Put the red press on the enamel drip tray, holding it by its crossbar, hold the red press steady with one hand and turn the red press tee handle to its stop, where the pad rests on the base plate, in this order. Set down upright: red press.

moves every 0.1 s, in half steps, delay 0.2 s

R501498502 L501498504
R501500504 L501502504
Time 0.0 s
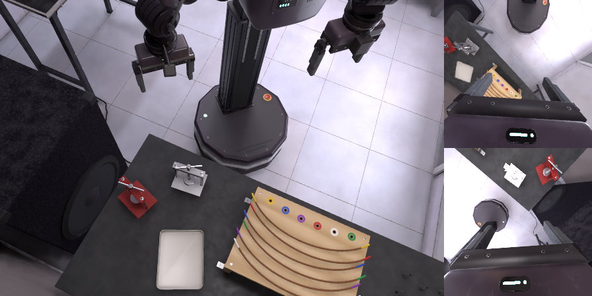C564 R476674378500600500407500463110e454598451 L573649378500600500593500537110e603584461

R501508504e501510496 L501508502e497512495
R501518502e501520496 L501518502e497524495
R501528502e501530496 L501528502e497534497
R501536502e501538496 L501536504e499540498
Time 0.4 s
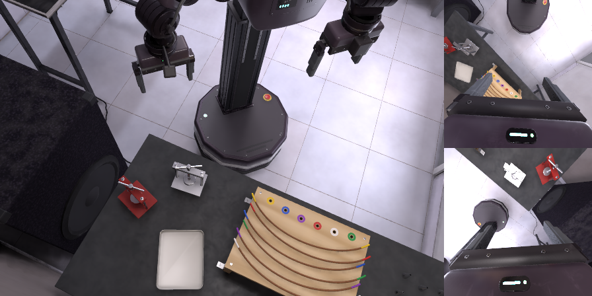C564 R476675378500600500407500463110e454599451 L573651378500600500593500537110e603585461

R501544504e499544496 L503544505e499544496
R501550504e495546495 L501552504e501544494
R501546502e497544495 L501546502e499542494
R501540502e499540496 L501540502e497542495
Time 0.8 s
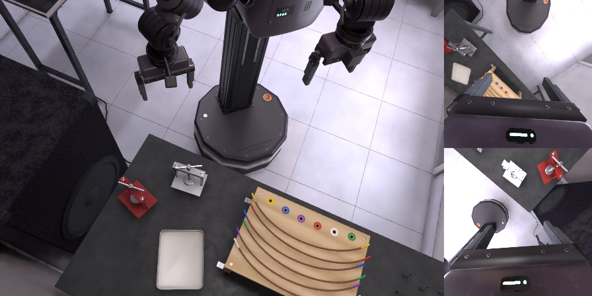C564 R475684378500600500407500463110e454607451 L573660378500600500593500537110e604592461

R501536502e501540496 L501538504e497542495
R501538502e501540496 L501540504e499544496
R501540502e499542496 L501540502e499544496
R501538504e501540496 L501538502e497542497
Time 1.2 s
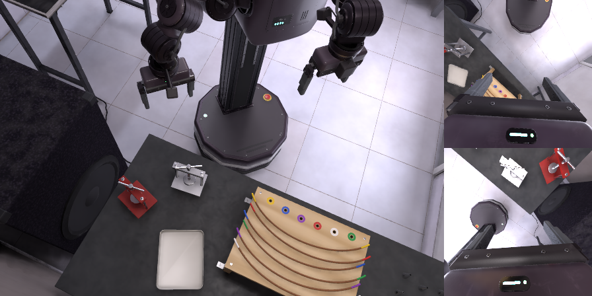C564 R476694378500600500407500463110e453616450 L573670378500600500593500537110e604601460

R501538502e501540496 L501540502e497542497
R501538502e501540496 L501538504e497542497
R501540502e501542496 L501540504e499544496
R501540502e501542496 L501540502e499544496
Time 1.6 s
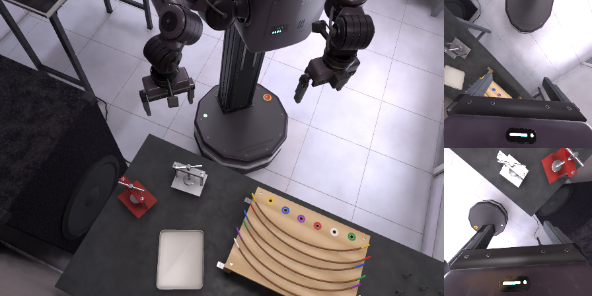C564 R476703378500600500407500463110e453625450 L573679378500600500593500537110e604610460

R501538504e500540498 L501538502e497544495
R501536502e500540498 L501538504e497542497
R501538502e501540496 L501538504e499542498
R501538502e501540496 L503538503e499542498
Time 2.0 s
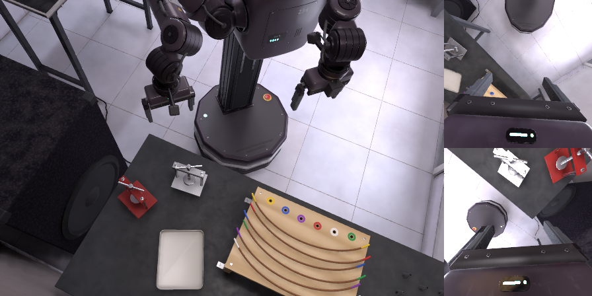C564 R476712378500600500407500463110e453634450 L573688378500600500593500537110e604620460

R499538504e501540496 L501538502e499542496
R500538502e499540498 L501540502e497542495
R501538502e501540496 L501538502e497542495
R501538502e501540496 L501538504e497542497
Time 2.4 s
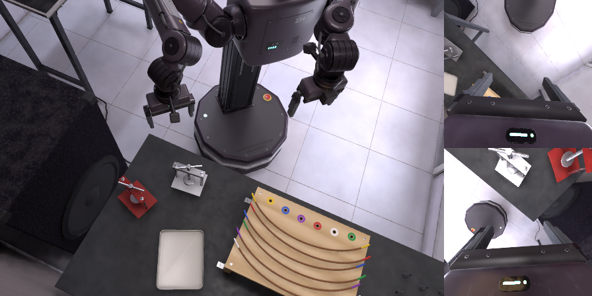C564 R475721378500600500407500463110e453643450 L573697378500600500593500537110e604628460

R501536502e500540498 L501538504e497542497
R501532502e502538499 L501532502e497542497
R501524502e506532499 L501524502e494538499
R501514504e504520499 L501514502e494526499
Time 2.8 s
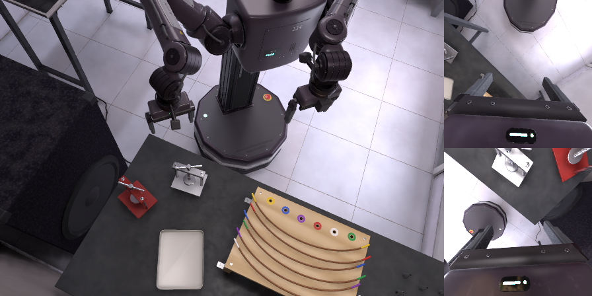C564 R476730378500600500407500463110e453652450 L573705378500600501593500537110e604637460

R501504504
hold
hold
hold
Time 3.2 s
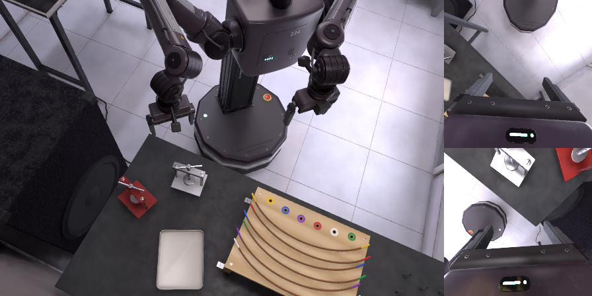C564 R476732378500600500407500463110e454656451 L573708378500600500593500537110e603643461

hold
R488494483494494499460
R474486461491488496460
R463480440485484492460
R454478424482480490500
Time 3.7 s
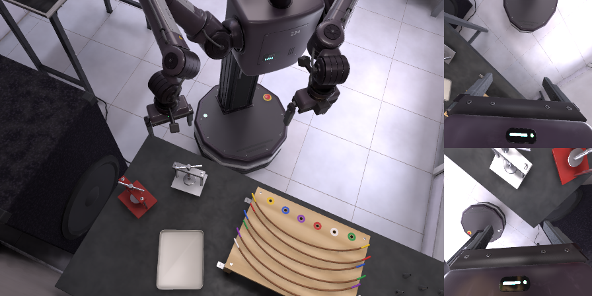C564 R474732375501600498408500460110e454656451 L573708378500600500593500537110e603643461

R448478416480478489500
R446480415479478491460
R448480414480476489472
R448480414480476487500
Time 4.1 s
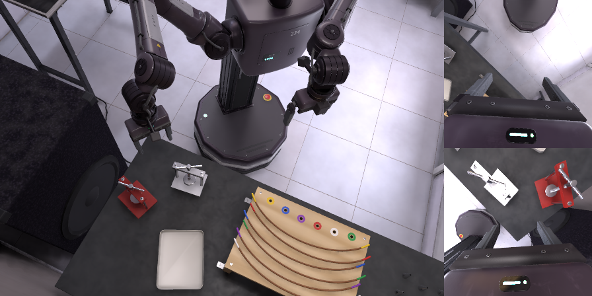C564 R463727358510598486416501446076e453657446 L573708378500600500593500537110e603643461

R449484418480478487500
R452486423482478488500
R463490440486482489500
R475492457489488493500
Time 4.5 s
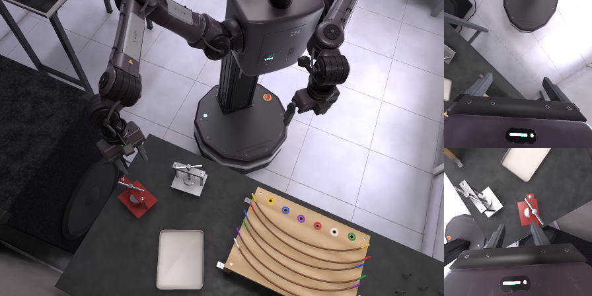C564 R451724339523594476427501432055e453660435 L573708378500600500593500537110e603643461

R489494479493494496500
hold
hold
hold
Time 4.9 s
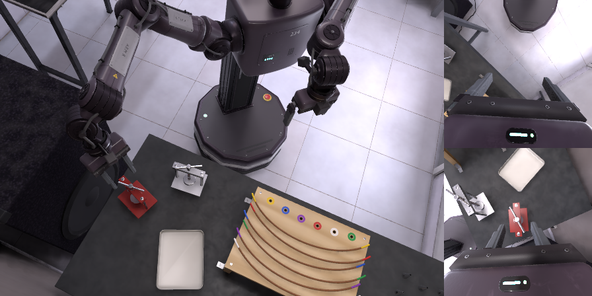C564 R446723331530591473433500426055e454662426 L573708378500600500593500537110e603642461

hold
R501498502
R503496505
hold
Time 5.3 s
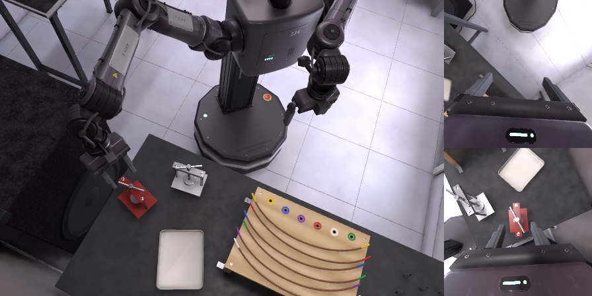C564 R446723331530591472432500426055e454662426 L573708378500600500593500537110e603642461

hold
R501498502
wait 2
R508514500
R514532495
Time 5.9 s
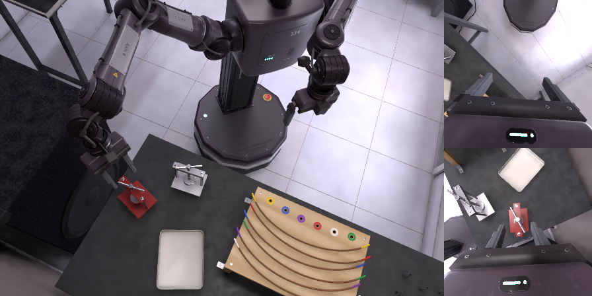C564 R447722331530591472432500426055e454662427 L573708378500600500593500537110e603642461

R517544490
R517550488
R517552488
R517550490e492520484
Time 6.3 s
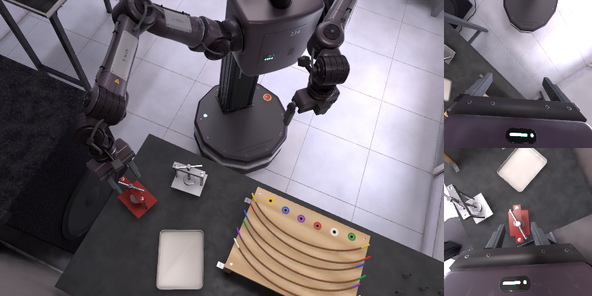C564 R449730329530591472432500426055e452665426 L573708378500600500593500537110e603642461

R514542491
R512532494
R509518498
hold
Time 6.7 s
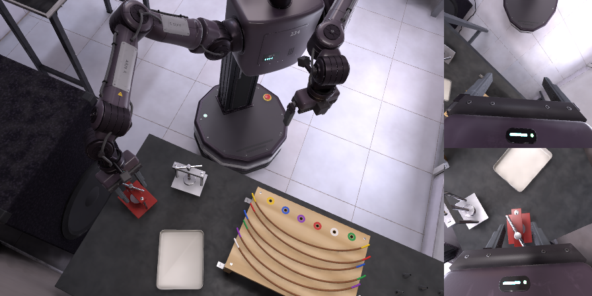C564 R453741326530591472432500426055e449669423 L573708378500600500593500537110e603642461

hold
R501496504500500500460
R501496504500500500460
R500498502500500500460
hold
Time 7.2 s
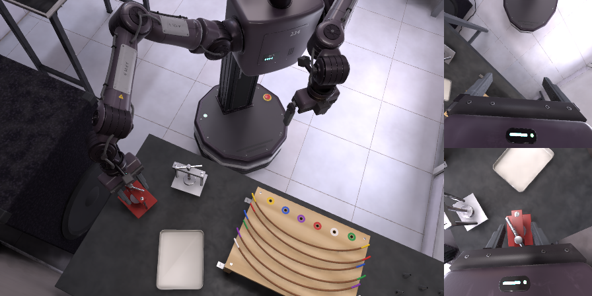C564 R453742326530591472432500426055e448671423 L573708378500600500593500537110e603642461

R501498502500500500460
R501496504500500500468
hold
hold
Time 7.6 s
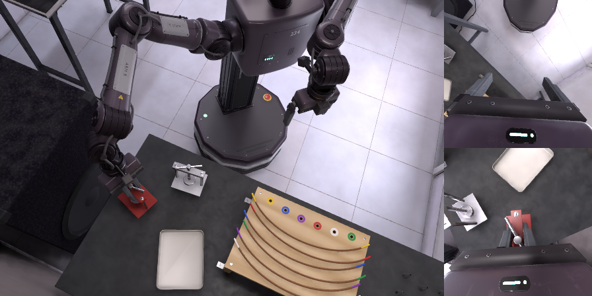C564 R453743325530591473432500426020e449671423 L573708378500600500593500537110e603642461

R501494504
R501480504
R503462505
R503448503
R503448505
R501464504
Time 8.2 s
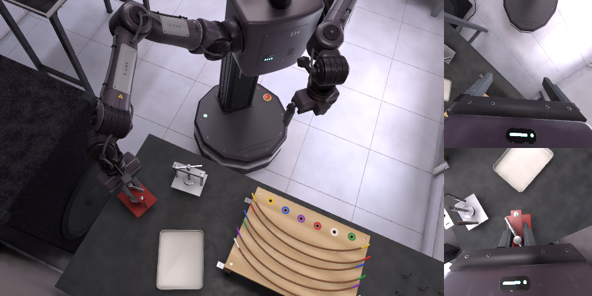C564 R453740326530591473432501427020e449669423 L573708378500600501593500537110e603642461

R500484502
hold
hold
hold
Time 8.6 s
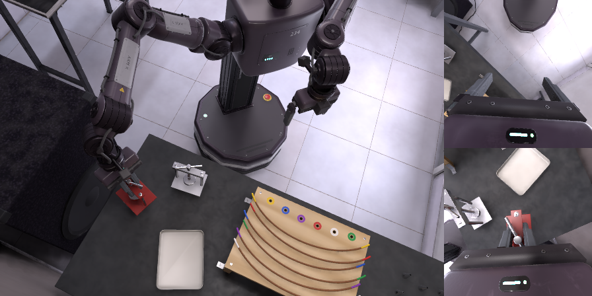C564 R453734326530591473432500426020e451667423 L573708378500600500593500537110e604642461

hold
R503490507
R500490508
hold
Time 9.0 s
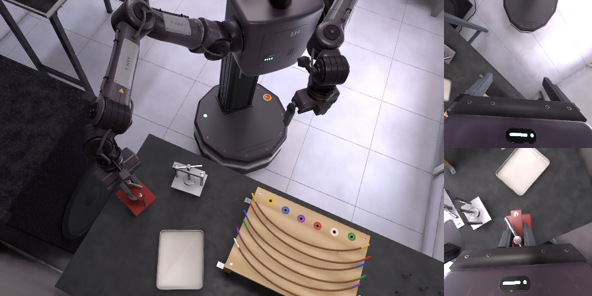C564 R453734325530591473432500426020e451667423 L573708378500600500593500537110e604642461

hold
hold
R518492486500510502500
R536494467500522502500
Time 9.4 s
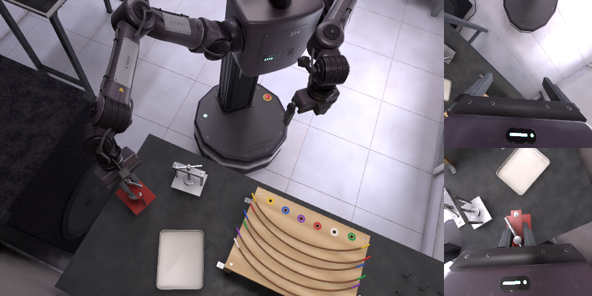C564 R453734326530591473432500426020e451667424 L573708378500600500593500537110e604642461

R555494449500532500500
R564494437500540500500
R567494432498544500500
R570494430498544500500
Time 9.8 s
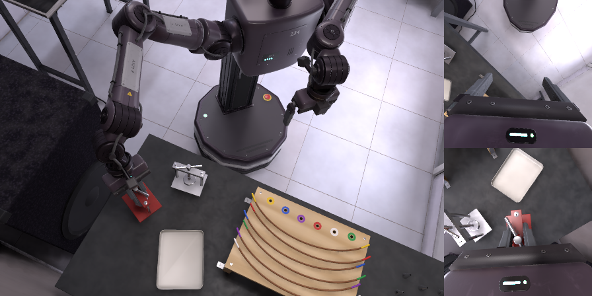C564 R460734319525592469422500437020e453668419 L573708378500600500593500537110e604642461

R570492430500544500500
R569492432500544500500
R569494434498544500500
R564494437498542500500
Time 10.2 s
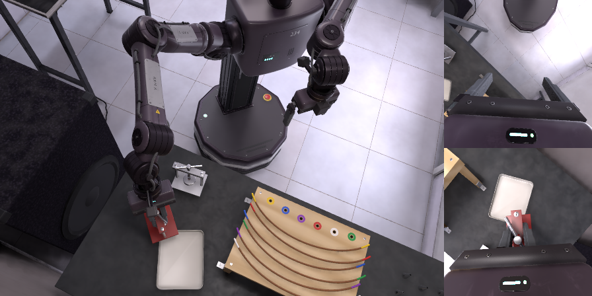C564 R473734304515592463407500463020e462668407 L573708378500600500593500537110e603642461

R551492450500534500500
R536492467500524500500
R518490486
R506490499
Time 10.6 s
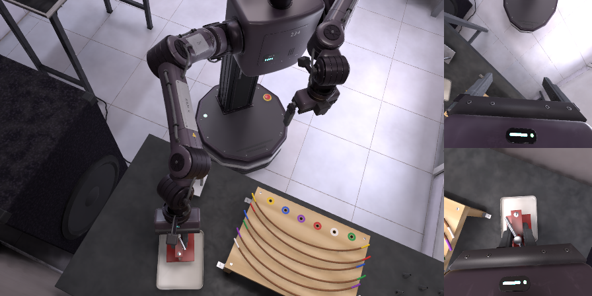C564 R488735288502592460400500496020e479669394 L573708378500600500593500537110e603642461

hold
hold
R501504506
R501516506
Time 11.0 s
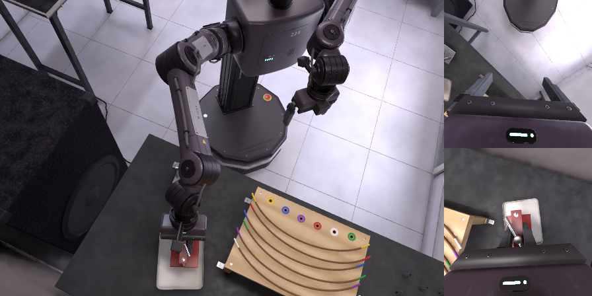C564 R490735285500592460400500501020e482670391 L573708378500600500593500537110e603642461

R501522506
R501522506500500500520
R501512506
hold
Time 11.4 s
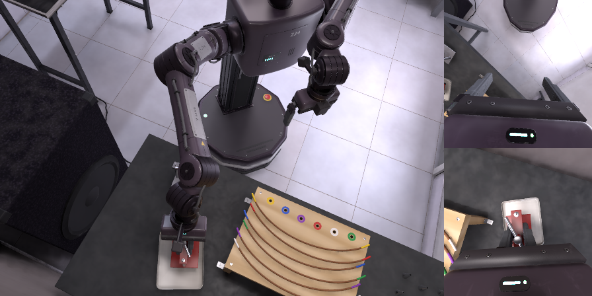C564 R490739285500591459400500501020e481671391 L573708378500600500593500537110e603642461

hold
hold
R499504504
hold
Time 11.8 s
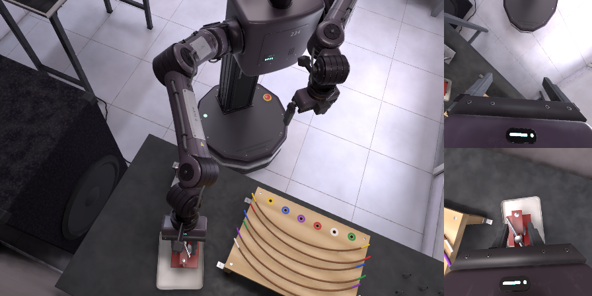C564 R490740286500591459400500501040e480671391 L573708379500600500593500537110e603642461

hold
hold
hold
hold
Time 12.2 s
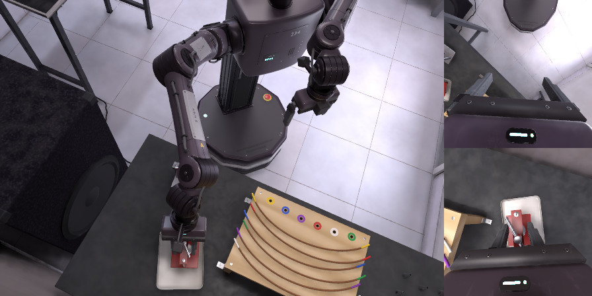C564 R490741286500591460400500501040e481672391 L573708378500600500593500537110e603642461

R500500502
R498500500
hold
hold
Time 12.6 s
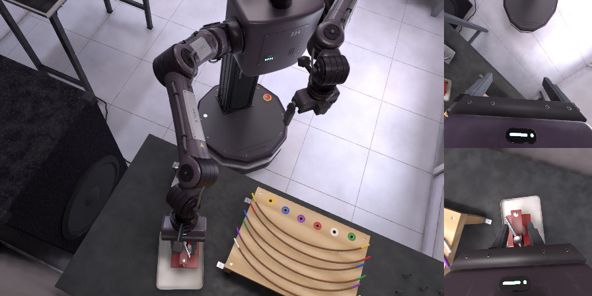C564 R490741286500592460400500501040e481672391 L573708378500600500593500537110e603642461

hold
R501474513
R501448523
R502422533
R498414536500500500482
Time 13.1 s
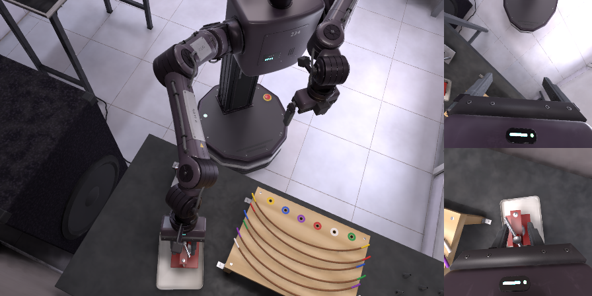C564 R490740286500592460400500501040e480671391 L573708378500600500593500537110e603642461

R466436521503498495500
R430470500507498489500
R411498483509496486500
R411508477509496488500
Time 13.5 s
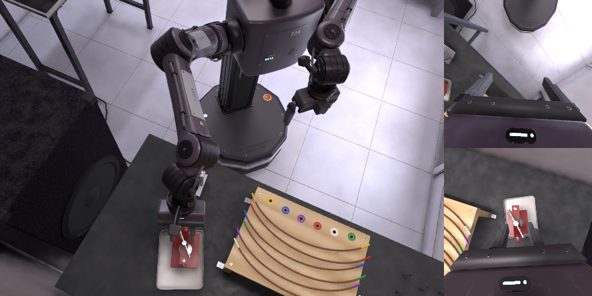C564 R487724292501592460400502500040e479665397 L573708379500600500593500537110e603642461

R430506484506496491500
R455500491504498493500
R478496499
R493498503500500500500
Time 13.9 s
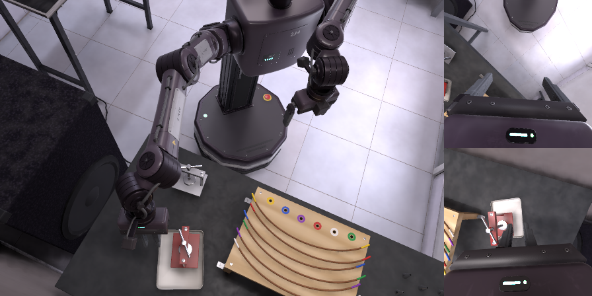C564 R468725287511594467401511498022e483674389 L573708378500600501593500537110e603642461

R501498504
hold
hold
hold
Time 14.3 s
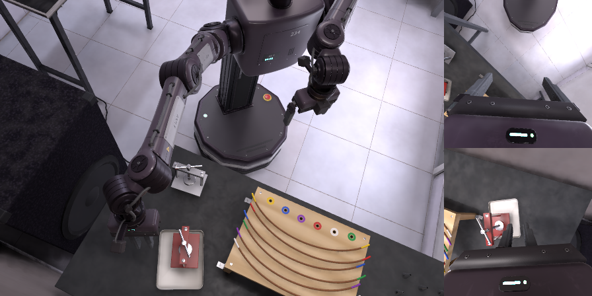C564 R465725287513594468401513498022e484677386 L573708378500600500593500537110e603642461

hold
R503498507
hold
hold
hold
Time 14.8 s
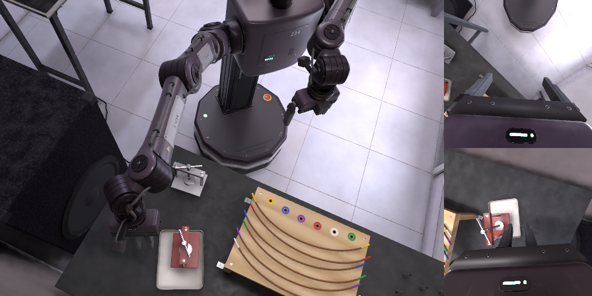C564 R466725287513594468401513498022e484677387 L573708378500600500593500537110e603642461

R504524501e492506500
R509552498e483508502
R511580496
R514596495502500500500
R514602493
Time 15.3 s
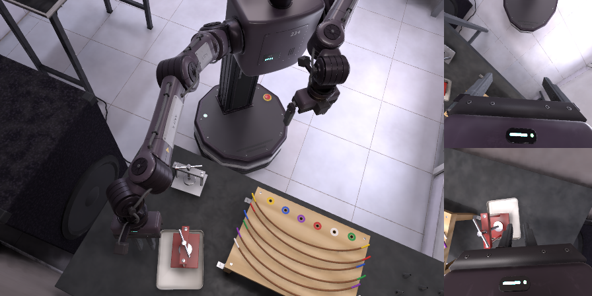C564 R466731286513594468401513498022e482677388 L573708378500600500593500537110e603642461

R516598492
R512576494
R509552496
R507538497
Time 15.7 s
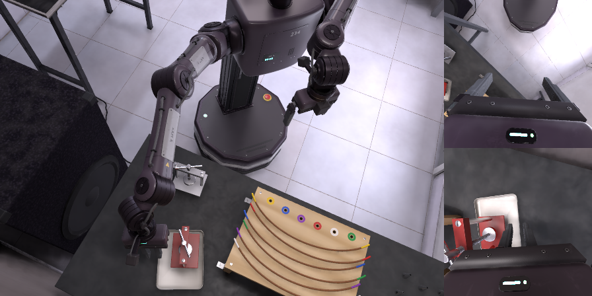C564 R469750284513594469401513498022e478684385 L573708378500600500593500537110e603642461

R505528497500498500478
R502514499
R503502503
hold
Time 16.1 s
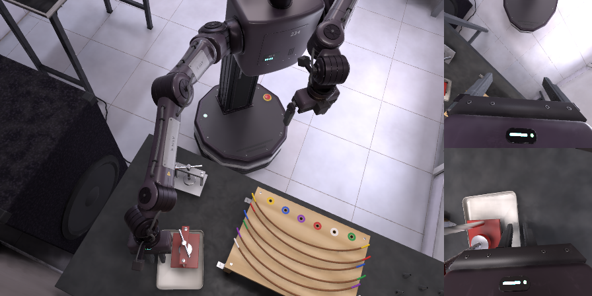C564 R470763282513594469401513498022e479690383 L573708378500600500593500537110e603642461

hold
R501496504
R501496506500500500500 L498502501500498502460
R501496523500490500500 L483512494503486515460
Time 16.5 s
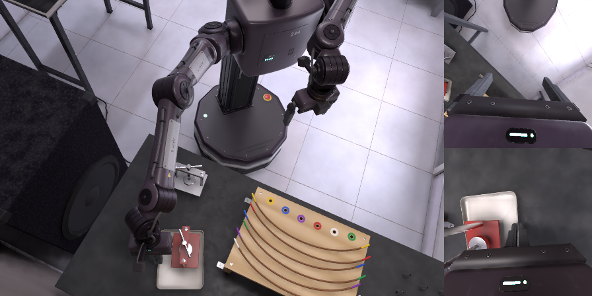C564 R471764282513594469401512497003e479690383 L573708378500600500593500537110e603642461

R506496543500476500500 L467522484506472528460
R526496557500466502500 L456530479505462538460
R547496560500462502500 L448532476506456543460
R568496553502464500500 L449532472508454545460
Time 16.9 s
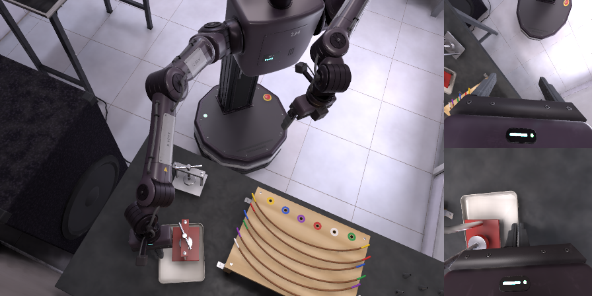C564 R472764287515594470402511486003e475687386 L568712375486599502586511551086e609645456

R579496541502468499500 L448532469508454545463
R579496529500476500500 L448532469508454545500
R573496523500482500500 L448532467508454545500
R558496516500488498500 L448530467506454545500
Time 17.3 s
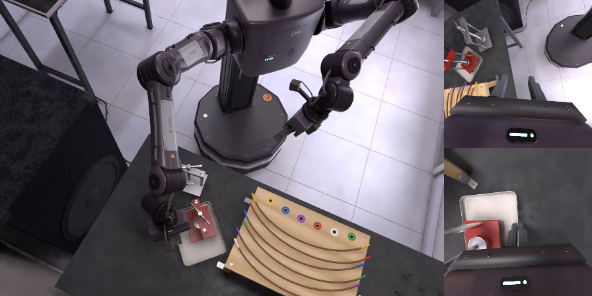C564 R486764297521594475408510461003e469680392 L556719369454589498556531577037e628656443

R540496512500492498500 L448528467506456545500
R523496507 L450528468506456546500
R509496504500498498500 L450528466506454546500
L453528464508454545500
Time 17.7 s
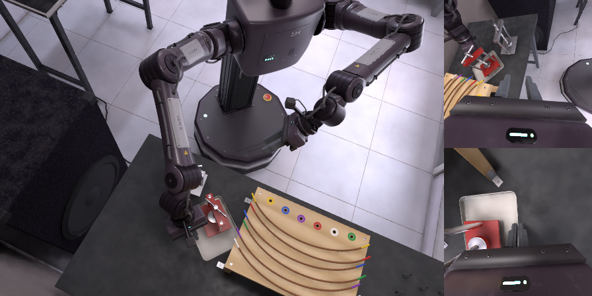C564 R497764299523594477412510454003e471678392 L545726361431570483515537592033e642674434

L455528465508454545500
L455528465506454545500
R501496502500500500500 L457528465506454545500
L457526465506454546500
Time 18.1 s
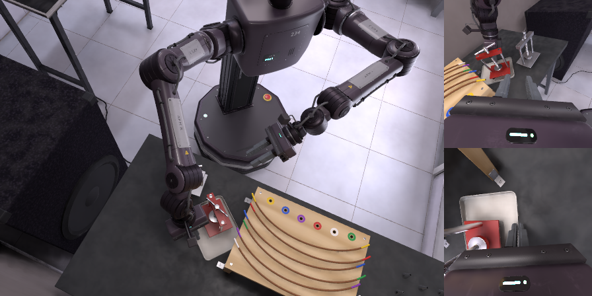C564 R497764299523594477412510453003e471678392 L536732353422550463476531592033e648694429

L461528466506454545500
L466524471505460538500
L474518480503470530500
L486510491502482517500
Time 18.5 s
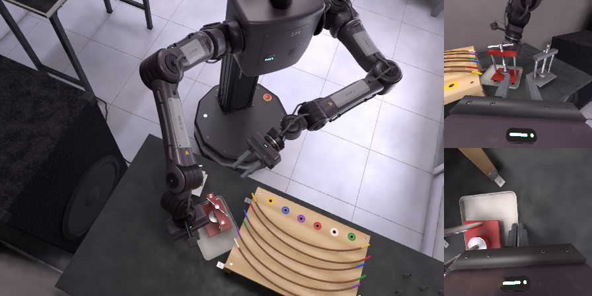C564 R497764299523595477412510453003e471678392 L527739345426527439439511579033e644713425

hold
hold
hold
hold
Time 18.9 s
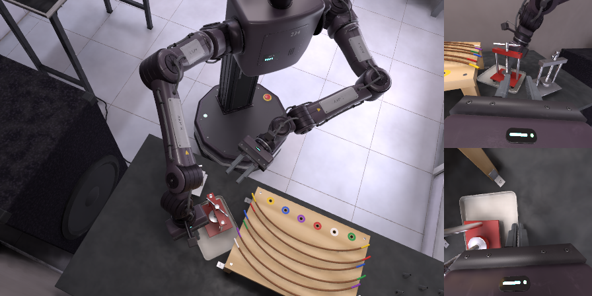C564 R497764299523595477412510453003e471678392 L523741341433519429427500569033e640722424

hold
L501496504
hold
L501496504
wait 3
R501496502500500500519
